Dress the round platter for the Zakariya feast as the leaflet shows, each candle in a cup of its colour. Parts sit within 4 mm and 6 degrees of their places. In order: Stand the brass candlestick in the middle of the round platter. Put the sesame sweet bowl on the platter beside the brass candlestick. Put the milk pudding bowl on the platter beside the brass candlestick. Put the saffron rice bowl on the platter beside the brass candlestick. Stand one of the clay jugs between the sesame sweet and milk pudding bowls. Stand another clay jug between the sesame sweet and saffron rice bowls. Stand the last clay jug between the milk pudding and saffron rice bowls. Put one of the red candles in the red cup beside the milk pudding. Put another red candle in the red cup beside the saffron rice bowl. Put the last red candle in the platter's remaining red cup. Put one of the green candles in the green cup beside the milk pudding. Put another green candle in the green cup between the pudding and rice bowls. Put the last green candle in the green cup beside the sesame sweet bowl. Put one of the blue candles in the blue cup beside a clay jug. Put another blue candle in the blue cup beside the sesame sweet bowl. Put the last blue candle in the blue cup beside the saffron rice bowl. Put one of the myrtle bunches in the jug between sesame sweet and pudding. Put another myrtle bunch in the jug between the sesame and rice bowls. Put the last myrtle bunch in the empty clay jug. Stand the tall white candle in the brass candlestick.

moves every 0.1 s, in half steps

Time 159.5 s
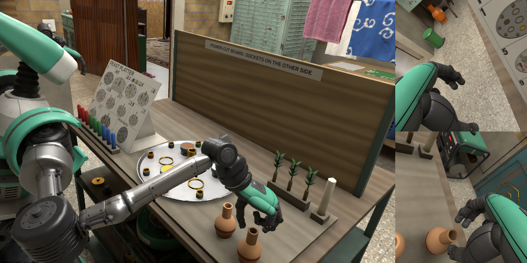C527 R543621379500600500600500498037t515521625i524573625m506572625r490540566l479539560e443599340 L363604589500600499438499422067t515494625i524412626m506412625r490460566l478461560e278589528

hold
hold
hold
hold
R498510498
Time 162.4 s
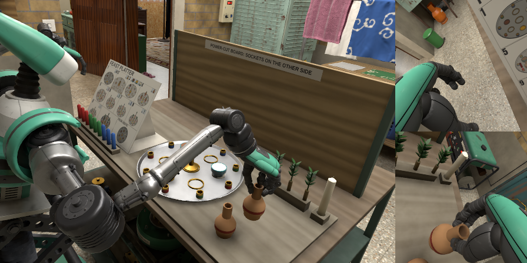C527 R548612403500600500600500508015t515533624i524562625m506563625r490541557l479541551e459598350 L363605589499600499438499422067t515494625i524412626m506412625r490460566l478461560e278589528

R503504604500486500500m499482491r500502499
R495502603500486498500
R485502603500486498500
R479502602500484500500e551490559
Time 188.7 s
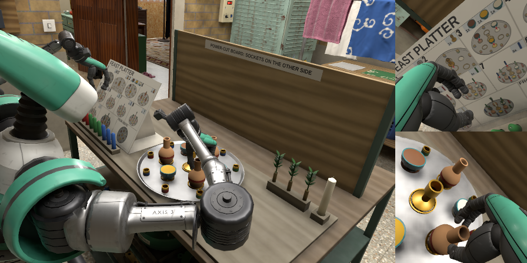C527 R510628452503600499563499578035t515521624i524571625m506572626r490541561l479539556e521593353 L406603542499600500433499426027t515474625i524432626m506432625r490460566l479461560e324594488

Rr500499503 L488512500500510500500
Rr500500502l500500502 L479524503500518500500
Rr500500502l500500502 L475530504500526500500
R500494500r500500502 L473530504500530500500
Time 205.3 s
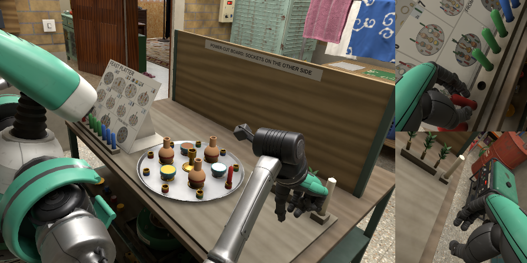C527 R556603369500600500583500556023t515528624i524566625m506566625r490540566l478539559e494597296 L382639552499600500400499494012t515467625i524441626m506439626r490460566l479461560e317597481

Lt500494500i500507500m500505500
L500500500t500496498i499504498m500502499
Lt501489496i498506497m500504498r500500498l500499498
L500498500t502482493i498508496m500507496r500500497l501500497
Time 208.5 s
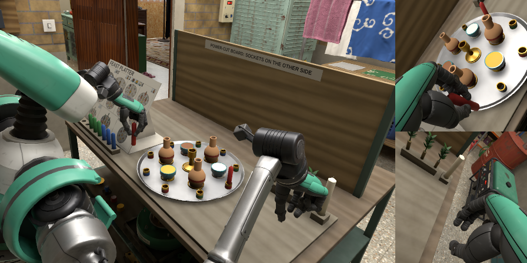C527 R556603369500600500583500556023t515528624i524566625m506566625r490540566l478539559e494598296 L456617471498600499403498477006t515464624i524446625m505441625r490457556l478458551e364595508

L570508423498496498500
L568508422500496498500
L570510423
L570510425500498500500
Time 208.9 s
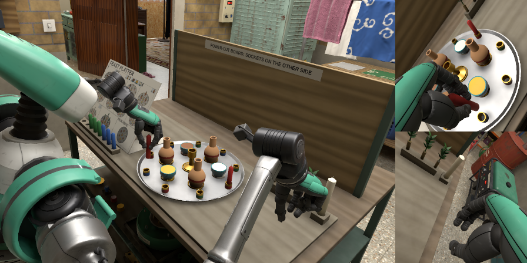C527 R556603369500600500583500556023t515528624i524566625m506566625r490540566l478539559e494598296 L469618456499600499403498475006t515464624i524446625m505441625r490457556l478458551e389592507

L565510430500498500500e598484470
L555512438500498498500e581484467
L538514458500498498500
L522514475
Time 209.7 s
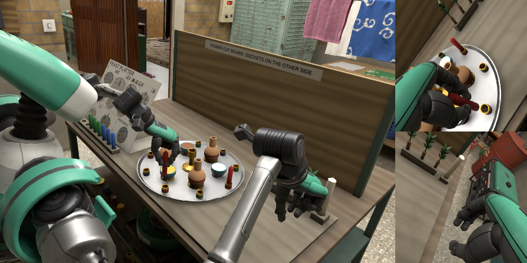C527 R556603369500600500583500556023t515528624i524566625m506566625r490540566l478539559e494598296 L484623440499600499404499473006t515464624i524446625m505441625r490457556l478458551e409590500

L500502500
L500518498500500498500
L500536498503500496500
L500542498503500496500
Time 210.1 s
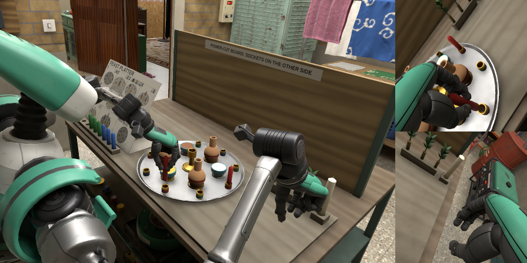C527 R556603369500600500583500556023t515528624i524566625m506566625r490540566l478539559e494598296 L485627439500600500404500473006t515464624i524446625m505441625r490457556l478458551e409592500

L500536498503500496500
L500526498
L500514500
L500512500
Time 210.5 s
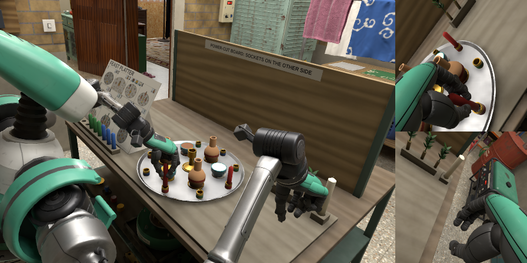C527 R556603369500600500583500556023t515528624i524566625m506566625r490540566l478539559e494598296 L485633439502600501404502473006t515464624i524446625m505441625r490457556l478458551e409595501

L500514500
L498520500
L498522500
L500518500
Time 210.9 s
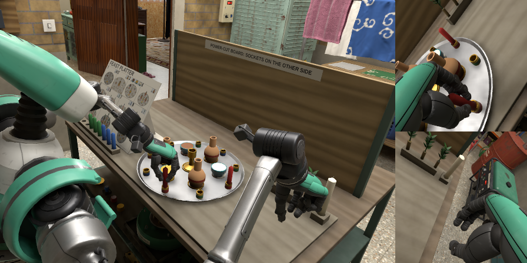C527 R556603369500600500583500556023t515528624i524566625m506566625r490540566l478539559e494598296 L485637439502600501404502473006t515464624i524446625m505441625r490457556l478458551e409597501

L500508500
L500502500
hold
hold
L498484500e500484498
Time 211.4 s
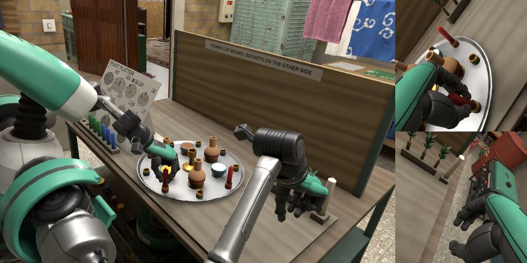C527 R556603369500600500583500556023t515528624i524566625m506566625r490540566l478539559e494598296 L485638439502600501404502473006t515464624i524446625m505441625r490457556l478458551e409598501

L498464500
L500446500
L500440500
L500446500
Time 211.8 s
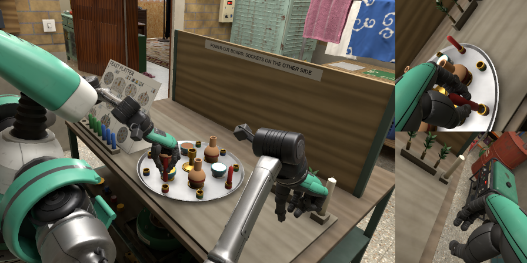C527 R556603369500600500583500556023t515528624i524566625m506566625r490540566l478539559e494598296 L485627439502600501404502473006t515464624i524446625m505441625r490457556l478458551e409592500

L500460500t500484494
L500478500
hold
hold
hold
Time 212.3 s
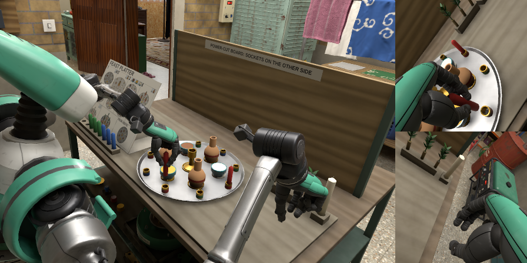C527 R556603369500600500583500556023t515528624i524566625m506566625r490540566l478539559e494598296 L485623439502600501404502473006t515464624i524446625m505441625r490457556l478458551e409590500

L498518500
L498538498
L500544500
L500538500502500498500e498510502
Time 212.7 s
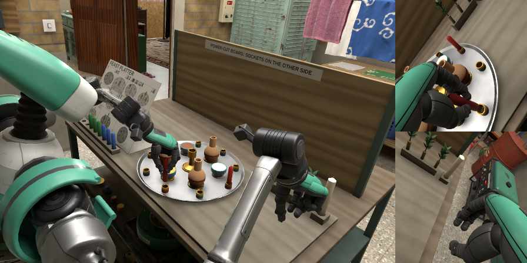C527 R556603369500600500583500556023t515528624i524566625m506566625r490540566l478539559e494598296 L485629439502600501404502473006t515464624i524446625m505441625r490457556l478458551e409593500

L498526500
L500512500
L500512500
L500514500
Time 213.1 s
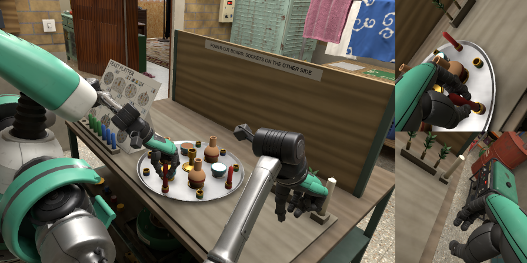C527 R556603369500600500583500556023t515528624i524566625m506566625r490540566l478539559e494597296 L485634439502600502404503473006t515464624i524446625m505441625r490457556l478458551e409594500

L498520500
L498522500
L500518498
L500508498
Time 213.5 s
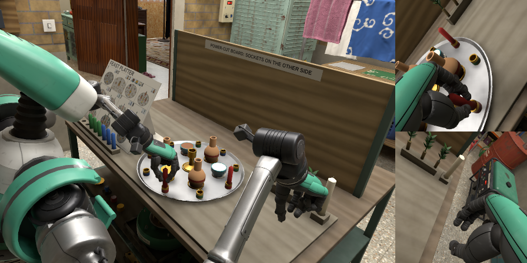C527 R556603369500600500583500556023t515528624i524566625m506566625r490540566l478539559e494597296 L485638439502600502404503473006t515464624i524446625m505441625r490457556l478458551e409597501

L500502500
hold
hold
hold
L500500500500498500500t500492498i499504499m500505498
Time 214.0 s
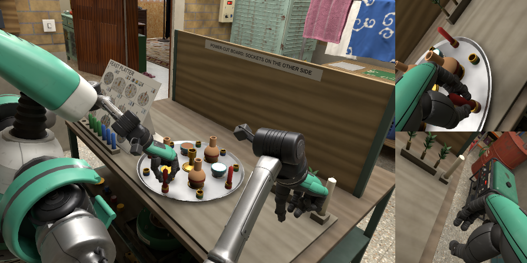C527 R556603369500600500583500556023t515528624i524566625m506566625r490540566l478539559e494597296 L485638439502600502404503473006t515464624i524446625m505441625r490457556l478458551e409597501

Lt501500500i500501500m500501500
Lt500501500i500499500m500499500
Lt500501500i500498500m500498500
Lt500501500i500497500m500497500
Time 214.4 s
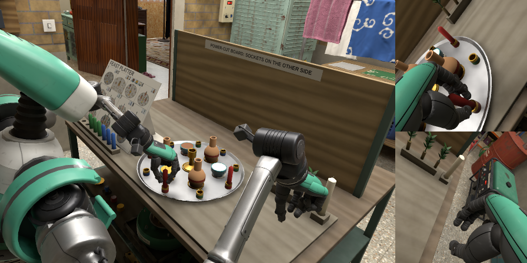C527 R556603369500600500583500556023t515528624i524566625m506566625r490540566l478539559e494597296 L485638439502600502404503472010t515466624i525444626m505439625r490457556l478458551e409597501

L500496500t500502500i500497500m500497500
L500482500t500507500i500489500m500492500r500502504l501502502
L498466500i499491500m501494500r500501503l501502503
L498452500m501497500r500502507l501502506
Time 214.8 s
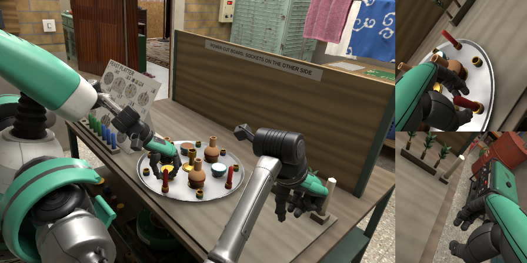C527 R556603369500600500583500556023t515528624i524566625m506566625r490540566l478539559e494597296 L485634439502600502404503472024t515472624i524434626m506432625r490458559l479460553e409595500

L500446500t500501500m501501500r500500504l500501505
L497452504t500502500i500498500m501500500r500500504l500501503e496476501
L490464512m500499500r500500502l500500502e485478506
L472478532i500499500r500500502l500500502
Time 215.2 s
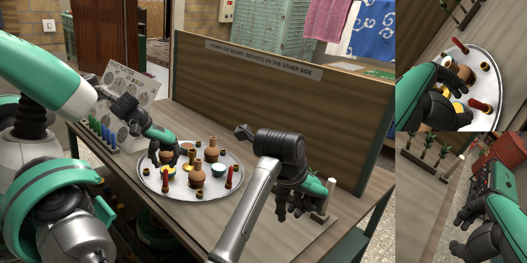C527 R556603369500600500583500556023t515528624i524566625m506566625r490540566l478539559e494598296 L483624441502600502404503472027t515474624i524432626m507432625r490459564l479461558e408591501

L453488549
L438494565498498502500r500501502
L428496575
L426496579500496502500e378508524
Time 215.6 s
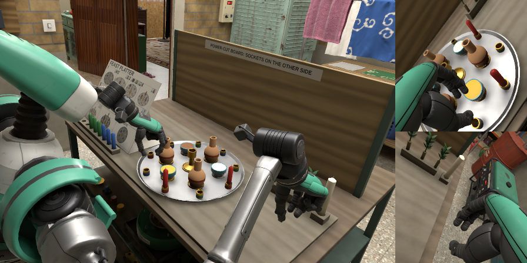C527 R556603369500600500583500556023t515528624i524566625m506566625r490540566l478539559e494598296 L470623456502600501404502471028t515475624i524432626m506432625r490460566l478461559e390593507

L426496579
L426496579500496502500
L426498581
L426496581500496502500
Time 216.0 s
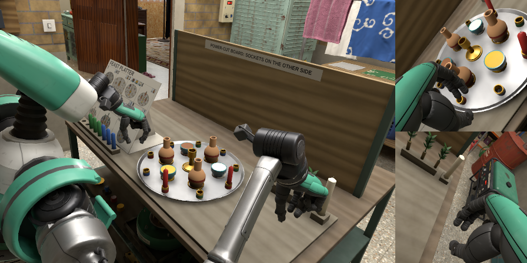C527 R556603369500600500583500556023t515528624i524566625m506566625r490540566l478539559e494598296 L454622473502600501405502469028t515475624i524432626m506432625r490460566l478461559e362595508

L426494581
L426496579500496502500
L426496581500496502500
L426496581500494502500
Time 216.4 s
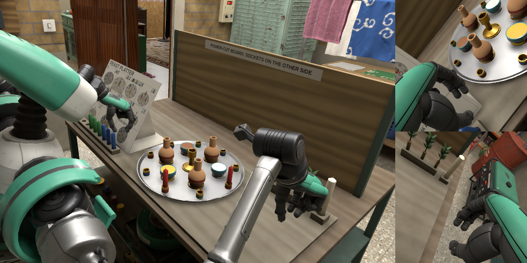C527 R556603369500600500583500556023t515528624i524566625m506566625r490540566l478539559e494598296 L438622491501600500406501466028t515475624i524432626m506432625r490460566l478461559e336597498

L426496581
L426496581500496500500e433502440
L426496579500496502500e444504446
L426496579500496502500e455504452
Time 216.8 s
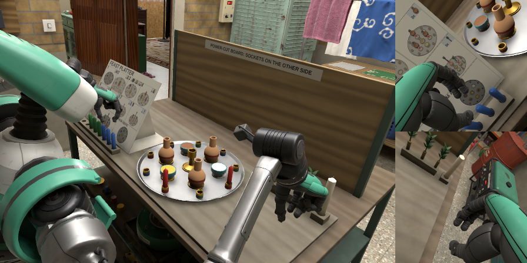C527 R556602369500600500583500556023t515528624i524566625m506566625r490540566l478539559e494598296 L422621508501600500407500463028t515475624i524432626m506432625r490460566l478461559e321597485

L426496581500496502500e466504460
L426496581500494502500e473506467
L426496579e482502475
L426496579500496500500e489500482
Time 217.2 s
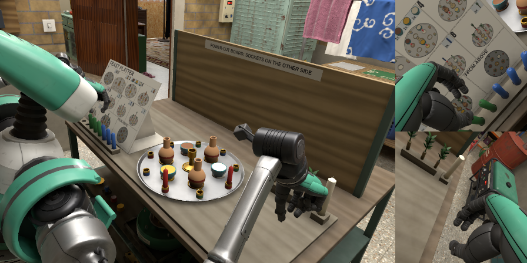C527 R556603369500600500583500556023t515528624i524566625m506566625r490540566l478539559e494598296 L406620525500600499408500460028t515475624i524432626m506432625r490460566l478461559e315597478

L426496579e492504488
L426496581500498502500e500504500
L426496581500496502500
L426500579
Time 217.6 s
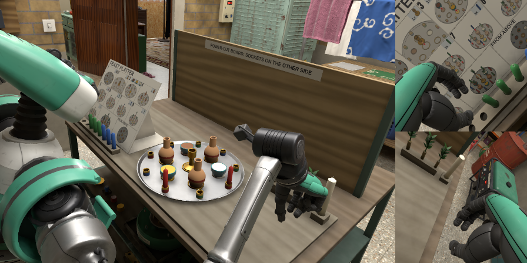C527 R556603369500600500583500556023t515528624i524566625m506566625r490540566l478539559e494598296 L392619541500600499409499458028t515475624i524432626m506432625r490460566l478461559e314598477

L428498577502498502500
L433506572502498502500
L443516563
L460524542500498500500
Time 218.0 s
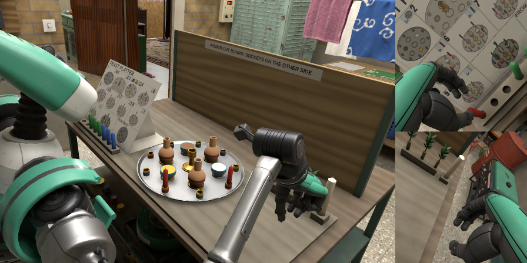C527 R556603369500600500583500556023t515528624i524566625m506566625r490540566l478539559e494598296 L377621557500600499410499457028t515475624i524432626m506432625r490460566l478461559e316597480

L480526521
L493516507
hold
hold
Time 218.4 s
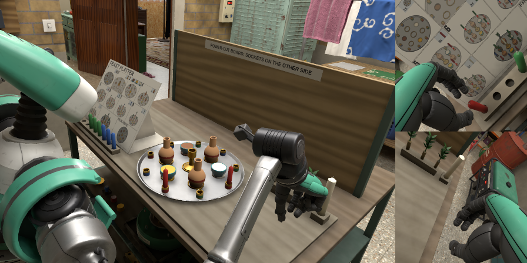C527 R556603369500600500583500556023t515528624i524566625m506566625r490540566l478539559e494598296 L375625559500600499410499456028t515475624i524432626m506432625r490460566l478461559e316597480

hold
L500510500
L500522498
L500532498502500500500
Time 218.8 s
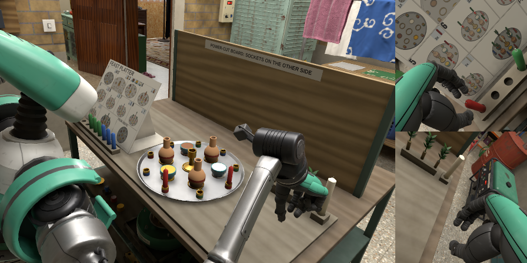C527 R556603369500600500583500556023t515528624i524566625m506566625r490540566l478539559e494598296 L375628559500600499410499456028t515475624i524432626m506432625r490460566l478461559e316597479

L502540500t500497500i500503500m500503500
L502544500t500495500i500506500m500505500
L500542500m500505500e497508495
L498532500t500496500i500506500m500505500
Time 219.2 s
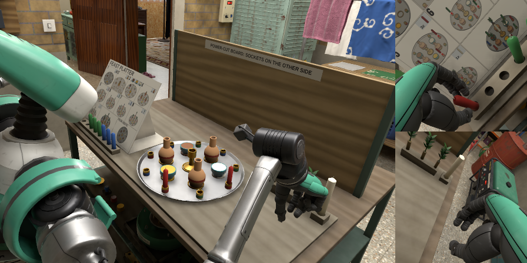C527 R556603369500600500583500556023t515528624i524566625m506566625r490540566l478539559e494598296 L375637559499600500410499456018t515470624i524437626m506437625r490460566l478461559e315598478

L500522500t500496500i500506500m500505500
L500512500t500496500i500506500m500505500
Lt500496500i500506500m500505500
Lt500501500i500506500m500506500
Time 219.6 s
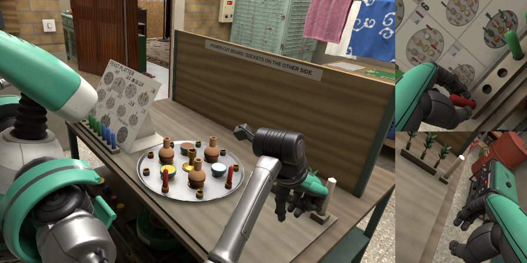C527 R556602369500600500583500556023t515528624i524566625m506566625r490540566l478539559e494598296 L375639559500600500410499456010t515467625i524443626m506442626r490460566l478461559e315598477

Lt500496499i499503499m500502499
Lt501488496i499504497m500504497r500500498l501500498
Lt502481493i498505496m499505496r500500497
Lt502482494i498507497m499506497l501499497
